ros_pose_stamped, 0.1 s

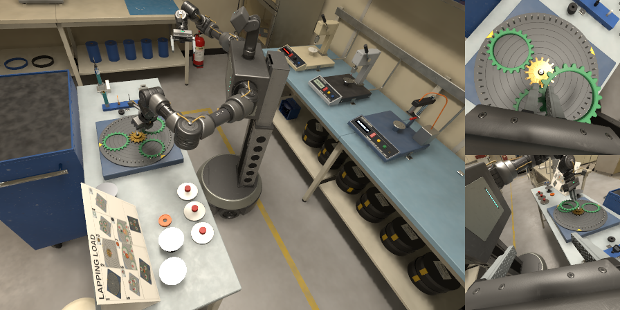R 389 -198 329, -12 87 -48, 99 16 4, 110. L 569 279 147, 28 -28 -92, -72 -70 -1, 15. Base. Camera 306 1244 1093, -15 -65 -75, -99 6 14
right_pose: {position: {x: 0.3894, y: -0.1975, z: 0.3292}, orientation: {x: -0.551, y: -0.661, z: -0.345, w: 0.375}}
right_gripper: {position: 0.1100}
left_pose: {position: {x: 0.5686, y: 0.2786, z: 0.1469}, orientation: {x: 0.901, y: -0.381, z: 0.190, w: 0.077}}
left_gripper: {position: 0.0155}
base: {forward: 0.0000, left: 0.0000, turn_left: 0.000}

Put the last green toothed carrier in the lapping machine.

right_pose: {position: {x: 0.3894, y: -0.1977, z: 0.3292}, orientation: {x: -0.550, y: -0.661, z: -0.345, w: 0.376}}
left_pose: {position: {x: 0.6030, y: 0.2244, z: 0.1388}, orientation: {x: 0.869, y: -0.450, z: 0.183, w: 0.092}}
left_gripper: {position: 0.0000}
